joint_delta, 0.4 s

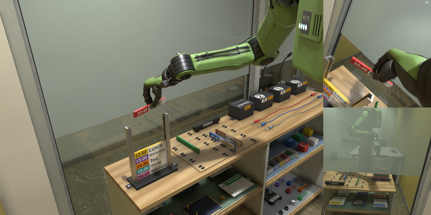R joints -14 51 111 -68 69, 437 -476 286, 15 -21 -97, 69 -67 25, 3, tips 15 38 125, 24 56 125, 6 56 126, -10 38 58. Torso joints 909. Base. Camera 402 494 698, 0 -91 -41, -100 3 -7

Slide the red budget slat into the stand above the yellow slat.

R622372517302440497t501515495i498492497m500492496r500501500 B500500500
